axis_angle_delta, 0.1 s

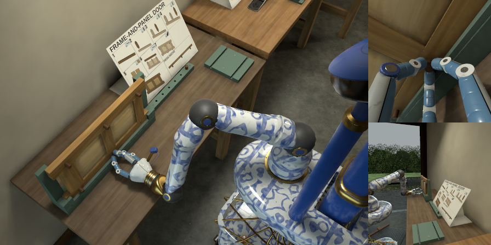R 582 340 65, 100 5 3, 3 0 -100, 11, tips 0 -14 146, 10 6 146, -13 7 146. Base. Camera -23 717 1242, 35 -45 -82, -79 -62 0

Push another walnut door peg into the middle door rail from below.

position: 0.1 0.0 0.0; rotation: 0.69 -0.24 -0.68 0.1; gripper: 1.3; thumb: 0.0 -0.2 0.0; index: 0.1 0.1 0.0; middle: -0.1 0.1 0.0
base: 0.0 0.0 0.0
